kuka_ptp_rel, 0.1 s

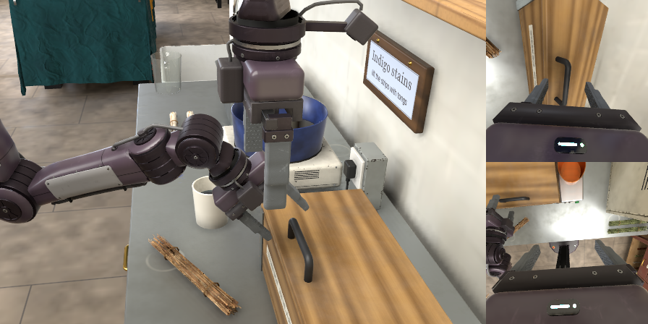R joints 142 15 -126 88 -75 50 153, 503 -97 486, 0 0 -100, 0 -100 0, 110. L joints 9 11 -16 110 0 -75 109, 594 164 237, 66 0 -75, 75 1 66, 73. Torso joints 932. Camera 408 -570 749, 14 87 -47, 99 -15 1

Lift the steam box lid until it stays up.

L: PTP_REL {A1 0.50, A2 -0.10, A3 -0.08, A4 -1.79, A5 0.15, A6 1.65, A7 -0.10}
L: GRIP(39.8)
